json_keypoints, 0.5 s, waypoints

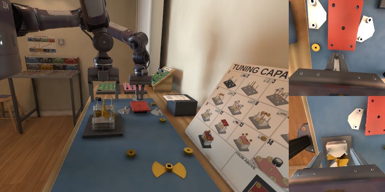R 408 43 956, 0 0 -100, 99 -11 0, 82. L 593 202 901, -1 -1 -100, -99 13 0, 13. Base. Camera 380 -562 1148, 29 91 -29, 96 -29 4
{"right": {"points": [407.8, 43.0, 1076.2, 357.5, 48.9, 956.0, 458.9, 37.4, 956.3]}, "left": {"points": [593.8, 202.9, 1021.0, 576.8, 204.1, 901.1, 609.6, 199.7, 901.0]}, "base": [0.0, 0.0, 0.000]}

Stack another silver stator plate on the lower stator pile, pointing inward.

{"right": {"points": [436.3, -23.5, 1104.1, 411.1, -28.3, 984.0, 462.2, -19.0, 984.2]}, "left": {"points": [533.0, 134.2, 1106.1, 519.5, 141.4, 986.2, 544.5, 125.7, 986.1]}, "base": [-0.2, 0.2, 0.000]}
